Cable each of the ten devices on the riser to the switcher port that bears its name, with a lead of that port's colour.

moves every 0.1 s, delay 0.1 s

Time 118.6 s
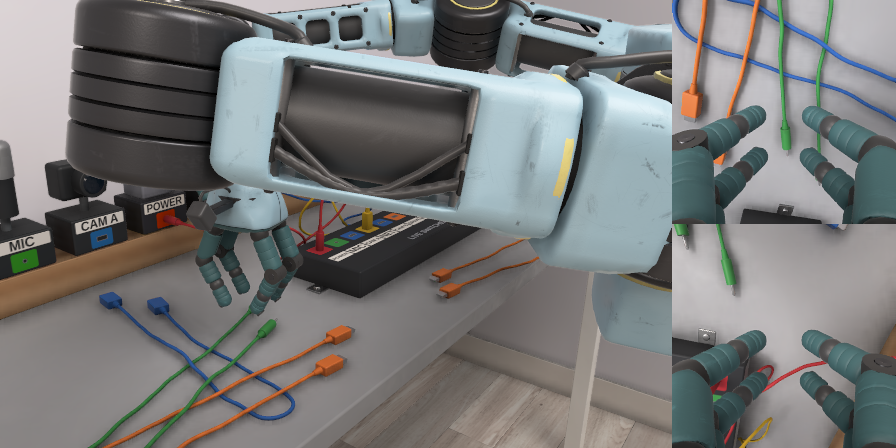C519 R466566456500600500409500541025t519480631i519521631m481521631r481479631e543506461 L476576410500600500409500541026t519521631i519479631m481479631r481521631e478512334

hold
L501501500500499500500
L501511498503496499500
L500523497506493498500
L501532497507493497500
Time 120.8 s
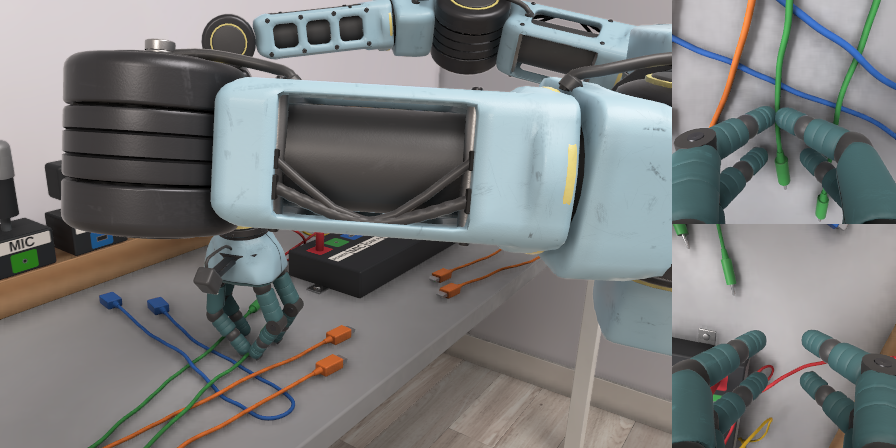C519 R466566456500600500409500541025t519480631i519521631m481521631r481479631e543507461 L477590410502600507406500533000t518502628i519487630m481479631r481521631e478519331

Li500508498
hold
hold
L500499502490501503500
L501496503480501507500
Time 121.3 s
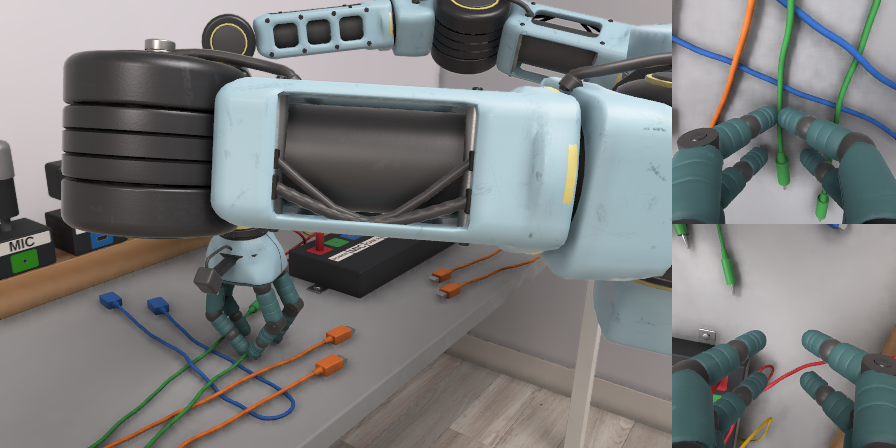C519 R466566456500600500409500541025t519480631i519521631m481521631r481479631e543507461 L476590410502600506406500533000t518503629i519489630m481479631r481521631e478519332

L502494505472500510500i500509497
L503493505471500511500
L503494504478500509500
hold
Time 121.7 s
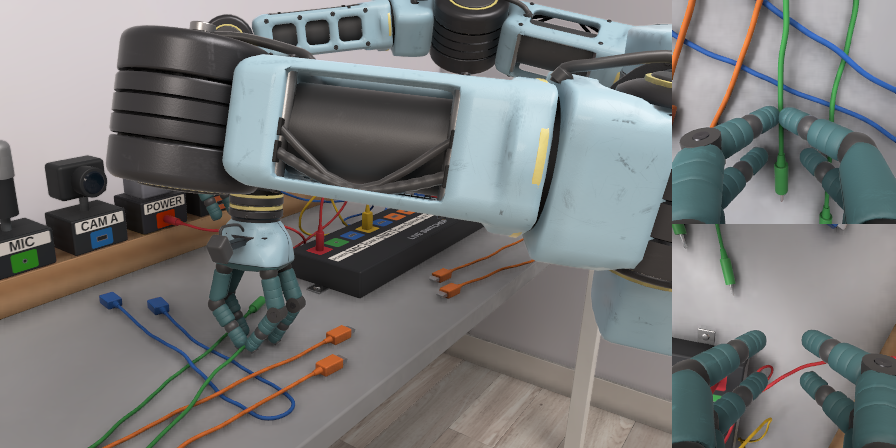C519 R466566457500600500409500541025t519480631i519521631m481521631r481479631e543506461 L476589410493598480406501534000t518504629i519489631m481479631r481521631e480516345

hold
L501499499498500501500
hold
hold
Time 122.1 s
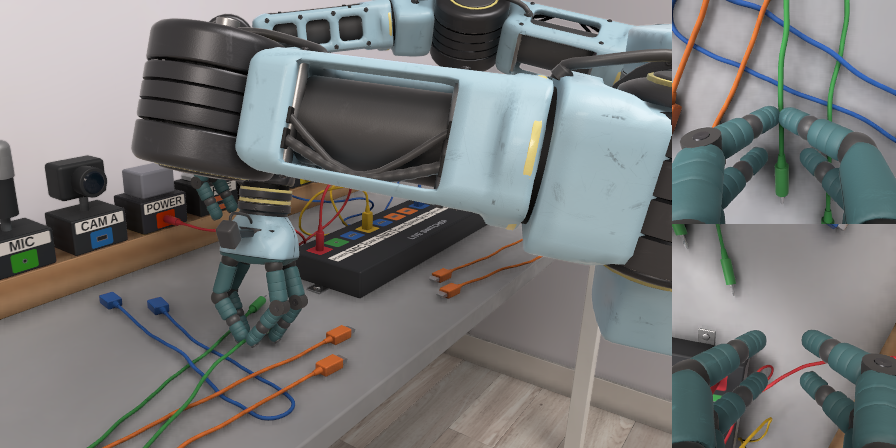C519 R466566456500600500409500541025t519480631i519521631m481521631r481479631e543506461 L476589411490596473406500534000t518504629i519490631m481479631r481521631e482516352

Lm500508500r500492500
Lm500516496r500484496
Lm500517495r500484495
Lm500515495r500485495
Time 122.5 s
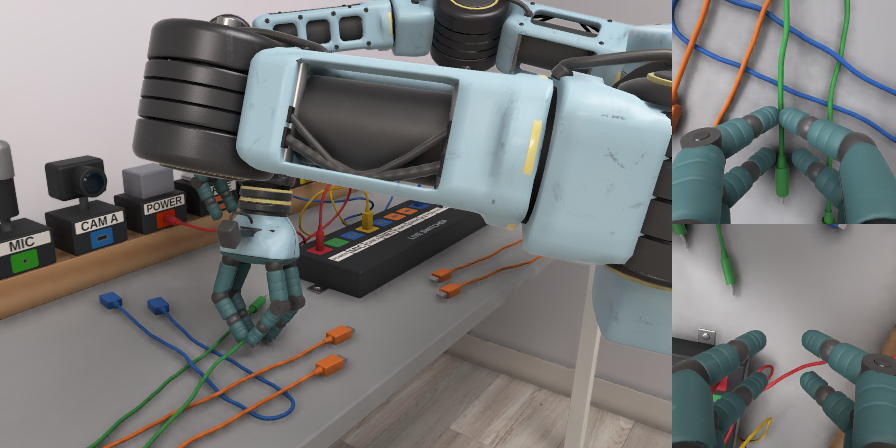C519 R466566457500600500409500541025t519480631i519521631m481521631r481479631e543506461 L477588411490596472406500534000t518504629i519490631m481490629r481510629e482516352

Lm500514494r500486494
Lm500517492r500484493
Lr500485493
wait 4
L501499500
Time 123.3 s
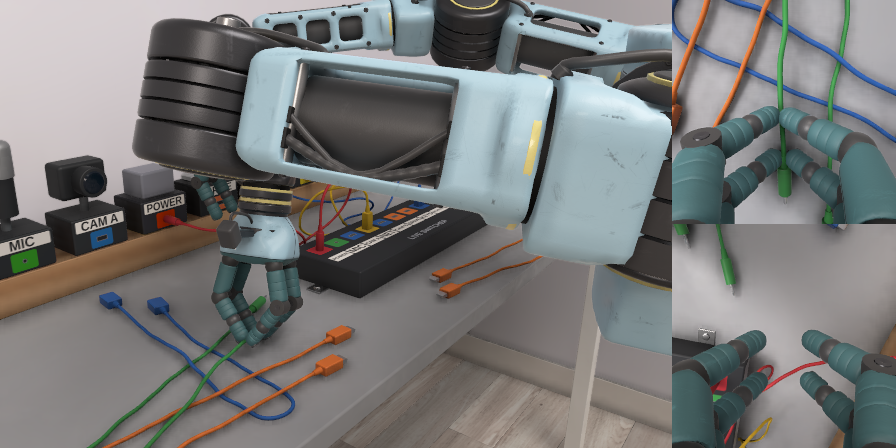C519 R466566457500600500409500541025t519480631i519521631m481521631r481479631e543506461 L477588411490596472406500534000t518504629i519490631m481491629r481509629e482516352

hold
hold
R504506481 L505488491504500499500
R507512462 L509478479508500497500e492485465
R510520439 L514473460516500494500
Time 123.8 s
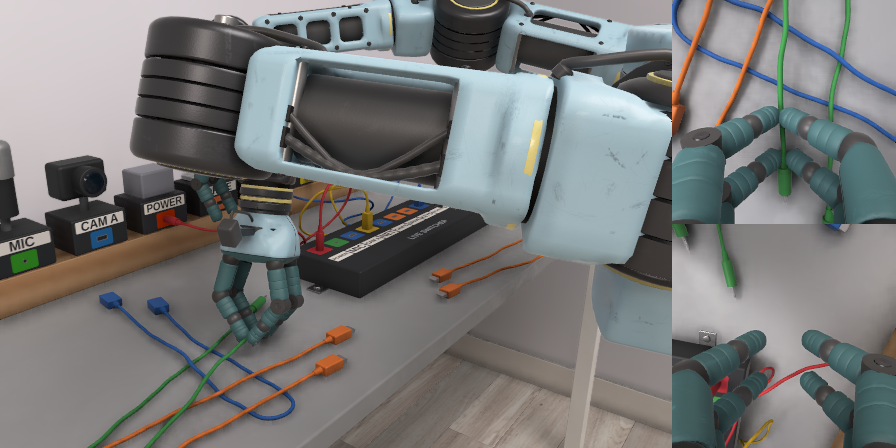C519 R467567455500600500409500541025t519480631i519521631m481521631r481479631e543506461 L477587410491596474406500534000t518504629i519490631m481492629r481509629e482516351

R512523427e494497484 L519474446522500492500
R512523430 L520480444521500492500
R510519442 L519486452516500494500
R508512464 L514492469509500496500
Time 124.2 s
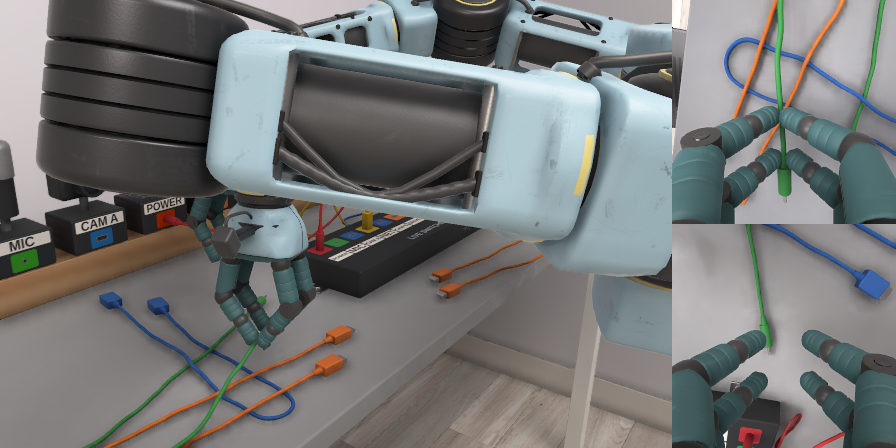C519 R469574433500600501409500541025t519480631i519521631m481521631r481479631e542505457 L482580395497600495406499534000t518504629i519490631m481492629r481509629e478511327

R505506482
hold
hold
hold
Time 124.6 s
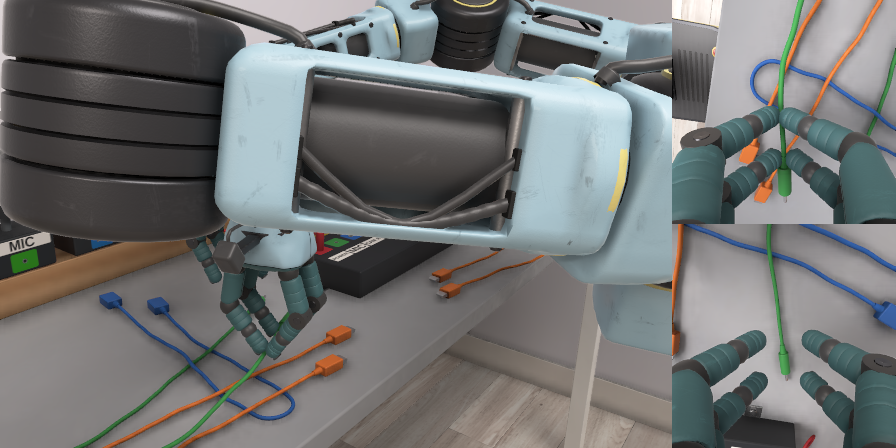C519 R471576427500600500409500541025t519480631i519521631m481521631r481479631e541505454 L485579390500600500406500534000t518504629i519490631m481492629r481509629e480512314

hold
R503512499503495499500
R504523498506491498500
R504533498507490497500
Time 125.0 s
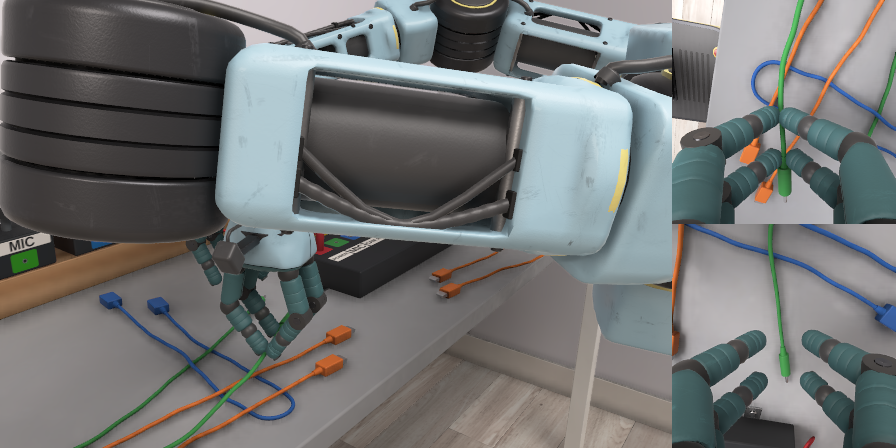C519 R471579426501600503407500538025t519480631i519521631m481521631r481479631e540507453 L485579390500600500406500534000t518504629i519490631m481492629r481509629e480512314

R503533498505493498500
R503528500503496499500e495514492
R503521501
R503513501
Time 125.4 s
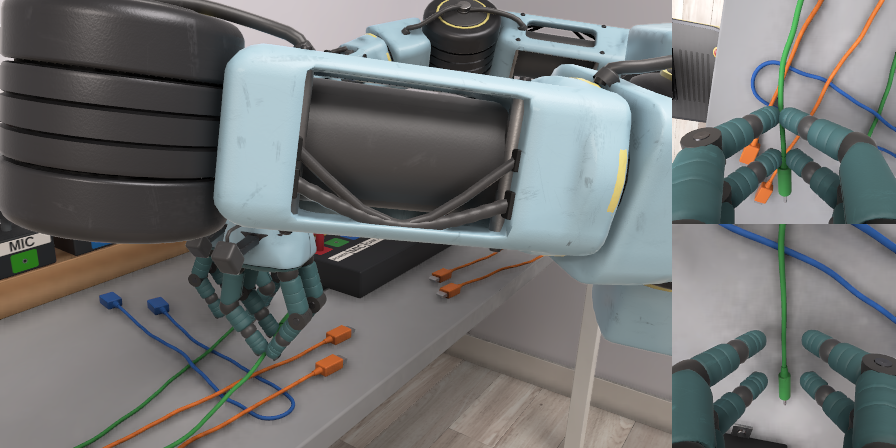C519 R472588426503600507405500532025t519480631i519521631m481521631r481479631e538511451 L485579390500600500406500534000t518504629i519490631m481492629r481509629e480512314

hold
hold
hold
hold
Rt500516498i500487498
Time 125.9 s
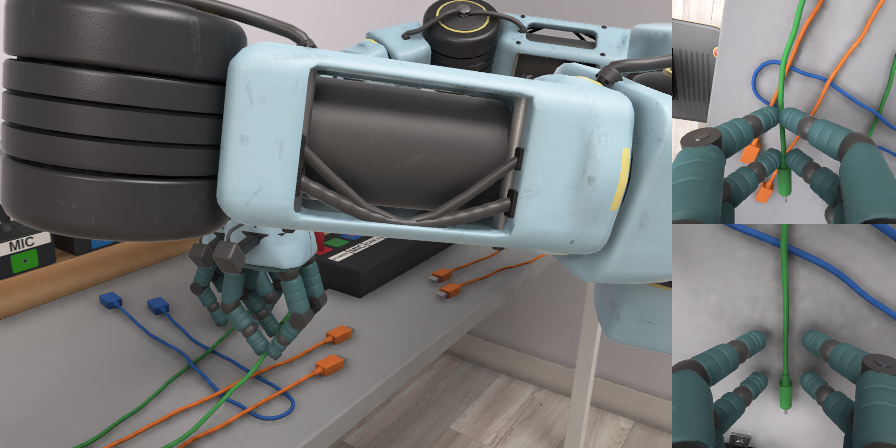C519 R472590426502600507405500532025t519480631i519521631m481521631r481479631e538512450 L485579390500600500406500534000t518504629i519490631m481492629r481509629e480512314

Rt500518498i500486497
Rt500513499i500489498
Rt500501501i500500501
R501500501t500505499i500493499
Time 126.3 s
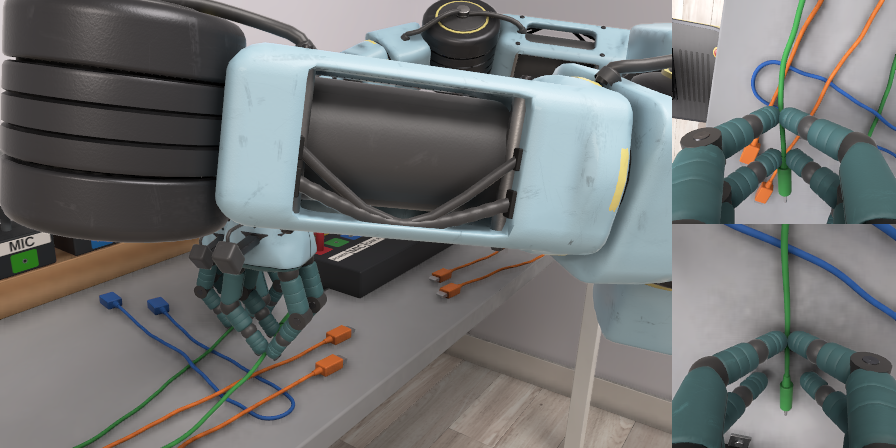C519 R472590426502600507405500531000t519495629i519511629m481521631r481479631e538512450 L485579390500600500406500534000t518504629i519490631m481492629r481509629e480512314

Ri500492498
Ri500491497
Ri500491497
Ri500490497
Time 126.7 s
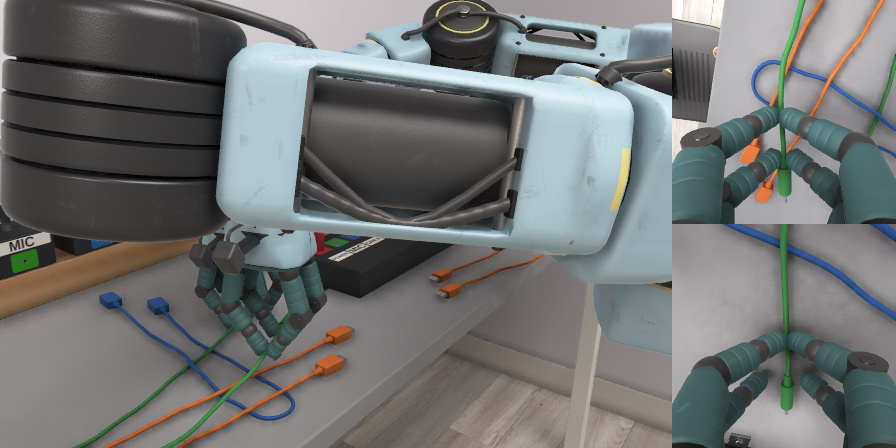C519 R472590426502600507405500531000t519495630i519510630m481521631r481479631e538512450 L485579390500600500406500534000t518504629i519490631m481492629r481509629e480512314

hold
hold
R502499502490500503500
R503497503481500506500
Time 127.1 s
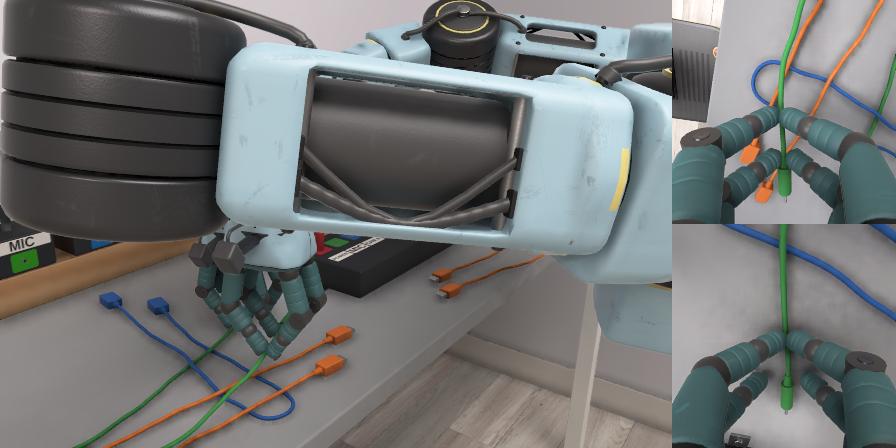C519 R472590426502600507405500531000t519495630i519509630m481521631r481479631e538512450 L485579390500600500406500534000t518504629i519490631m481492629r481509629e480512314

R503495505472500509500
R503493505470500510500
R503494504477500508500
hold
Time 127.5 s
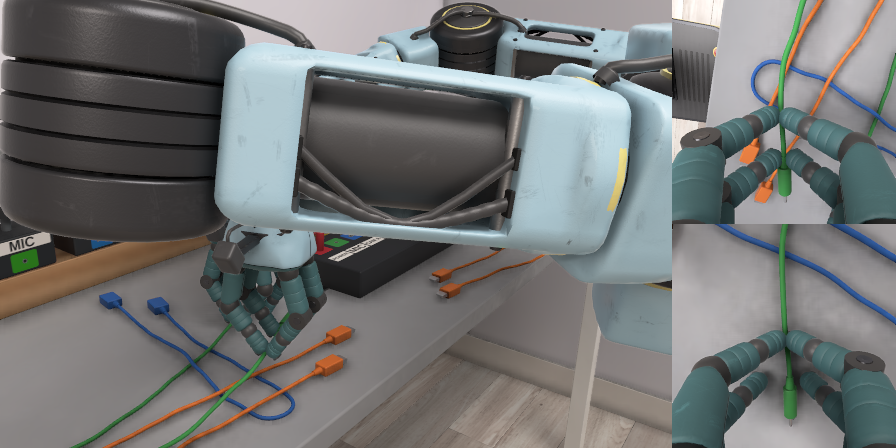C519 R472589427494598480405500531000t519494630i519509631m481521631r481479631e543513463 L485579390500600500406500534000t518504629i519490631m481492629r481509629e480512314

hold
hold
hold
hold
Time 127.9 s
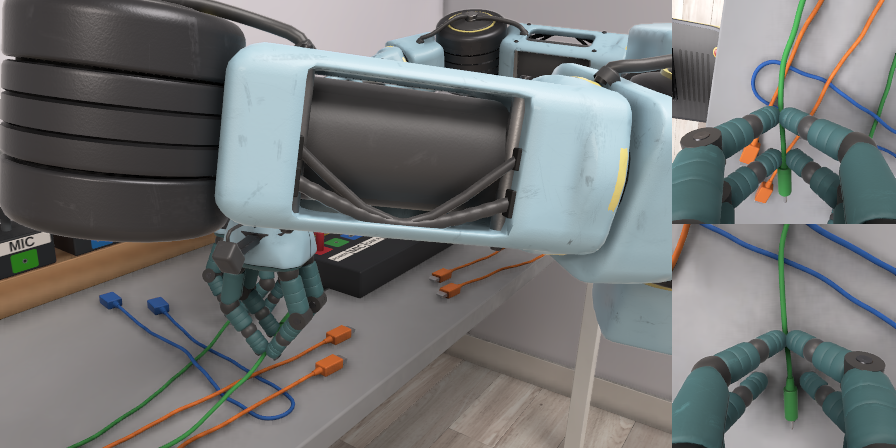C519 R472588427491596473405500531000t519494630i519509631m481521631r481479631e546515469 L485579390500600500406500534000t518504629i519490631m481492629r481509629e480512314

Rm500492500r500509500
Rm500484497r500516497
Rm500484496r500516496
Rm500486495r500515495
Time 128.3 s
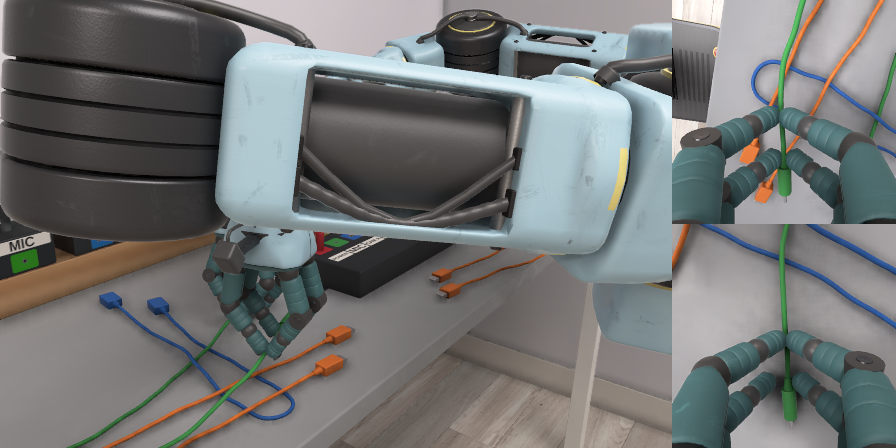C519 R472588427491596473405500531000t519494630i519509631m481510629r481490629e546515469 L485579390500600500406500534000t518504629i519490631m481492629r481509629e480512314

Rm500485493r500515494
Rm500483491r500517492
Rr500516492
Rm500483491
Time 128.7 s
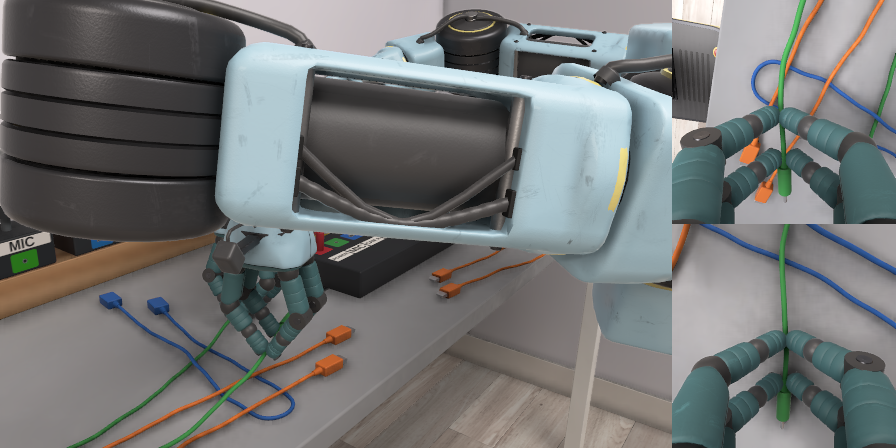C519 R472588427491596473405500531000t519494630i519509631m481509629r481492629e546515469 L485579390500600500406500534000t518504629i519490631m481492629r481509629e480512314

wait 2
R501488500e501493499
R501477500e502487499
R501468500e504483500
R502467500e503485500
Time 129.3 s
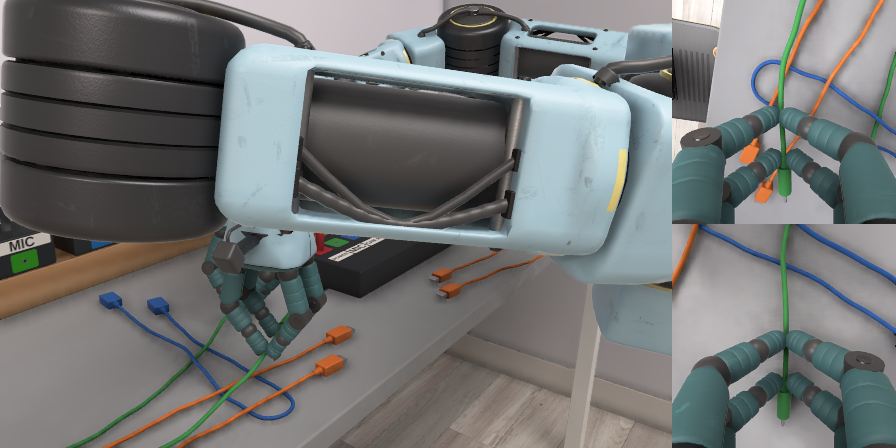C519 R472585427491596473405500531000t519495630i519509630m481509629r481492629e546513469 L485579390500600500406500534000t518504629i519490631m481492629r481509629e480512314

R502475500e502490500
Re501496500
hold
hold
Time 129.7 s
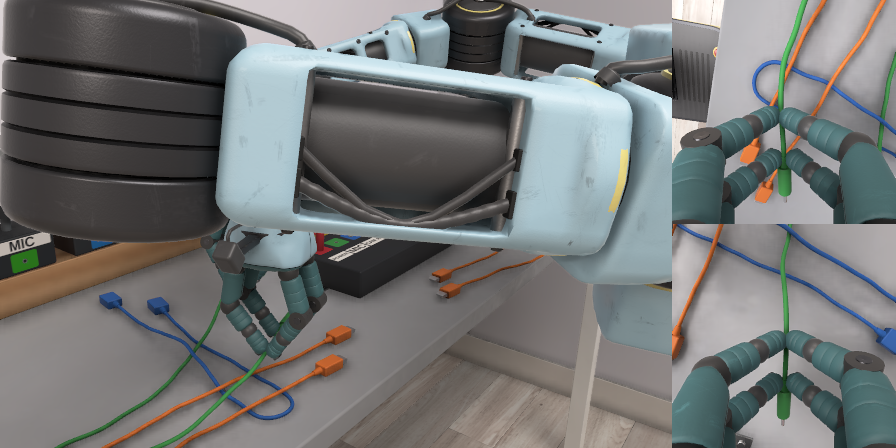C519 R472577427491596473405500531000t519495630i519509630m481509629r481492629e547509469 L485579390500600500406500534000t518504629i519490631m481492629r481509629e480512314

hold
R501488500500497502500 L501489500
R501478500500492505500 L500477499500499500500
R500469498502481512500 L497463494500496500500
R499467496504470519500e511486509 L492455488500493500500
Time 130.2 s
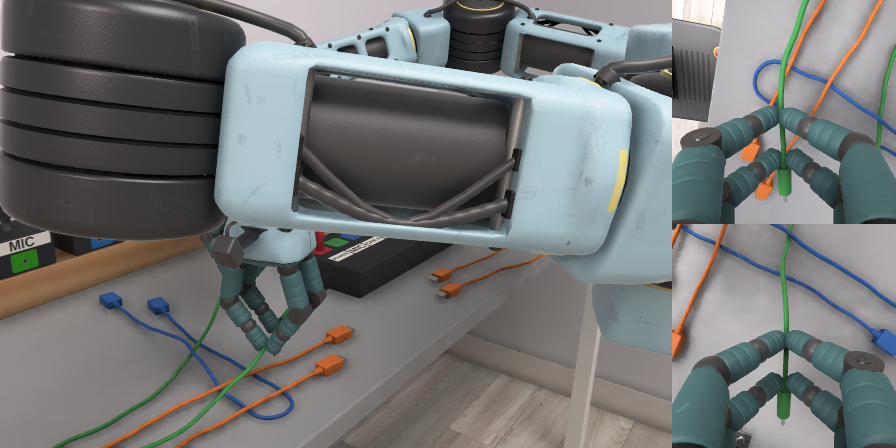C519 R472575427490596472404498529000t519495630i519508630m481509629r481492629e548508470 L485576390500600500406500534000t518504629i519490631m481492629r481509629e480511314

R497469492507460525500e512487510 L484455478500488500500
R495471488510454529500e512489510 L477460469500484499500
R493475486513451531500e510493509 L470469461499480499500
R492478484516450532500e507496507 L466477456499478499500
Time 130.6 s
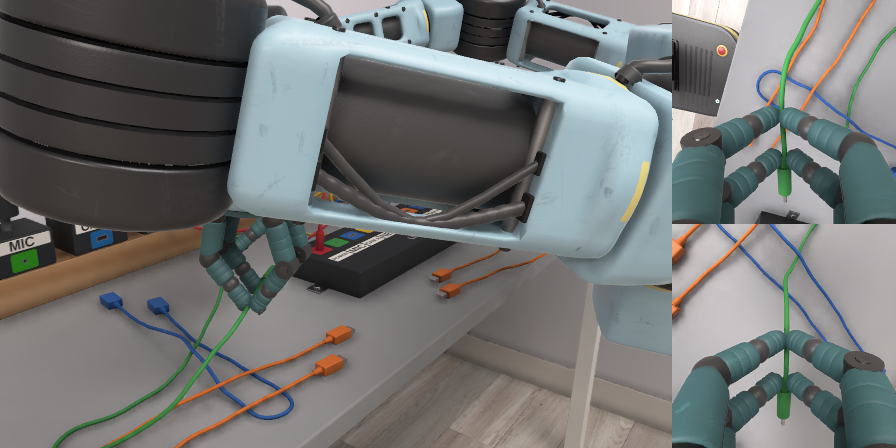C519 R471565425478594472404475492000t519495630i519508630m481509629r481492629e551504473 L480563384500600500403500524000t518504629i519490631m481492629r481509629e483508307

R491481483518450532500e506498506 L464484453499476499500
R490484482521451533500e504498504 L463488452499474499500
R490485482523452533500e502498502 L463490451499473499500
R490487481526454532500e501498500 L463490451499473499500
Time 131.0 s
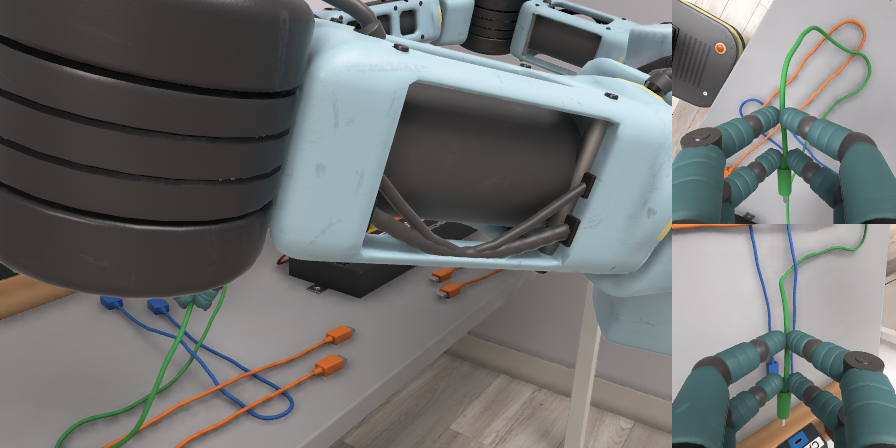C519 R466558419459587473442452434000t519495630i519508630m481509629r481492629e554502475 L468556368502600501400502496000t518504629i519490631m481492629r481509629e488510294

R490488481528455532500e499496497 L463490452499473499500
R489490480531456532500e498494494 L463490452498473499500
R488490479533458532500e496492491 L462490452498474500500
R487491478535459531500e494491487 L462490451498476500500
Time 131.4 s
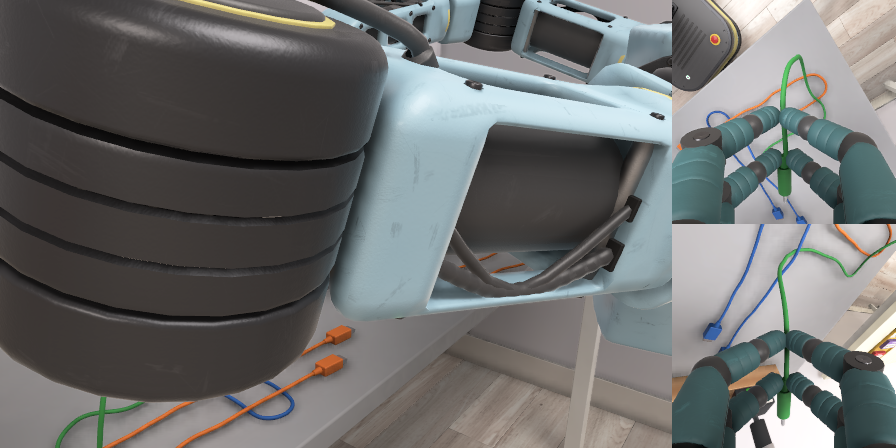C519 R462555413443578474497467406000t519495630i519508630m481509629r481492629e554500474 L456553353504600501406504467000t518504629i519490631m481492629r481509629e493512287

R486490476536462530500e492489483 L463490451498479500500
R485490475536465528500 L463491452498481500500
R484489473531472524500 L466491455499486500500
R485489474524480518500 L471492461499491500500
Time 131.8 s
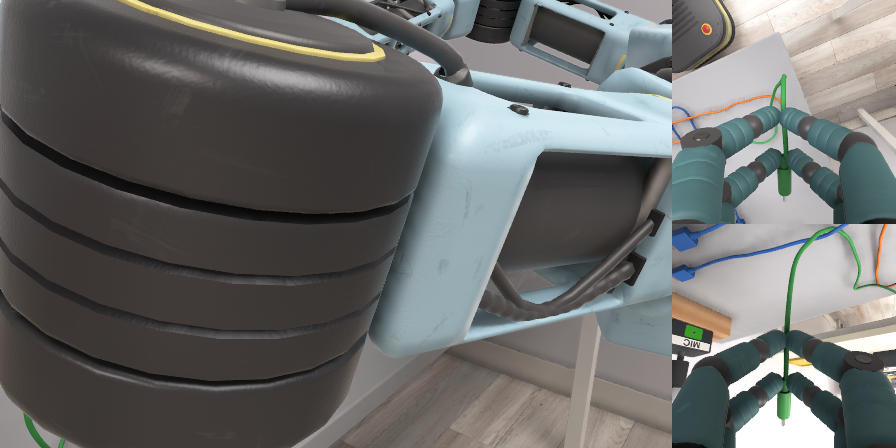C519 R458552407431568476537505407000t519495630i519508630m481509629r481492629e552497470 L445550340504600501414504449000t518504629i519490631m481492629r481509629e494512285

R490491481514489511500 L480495473
R495494490
R499497497
L500498499
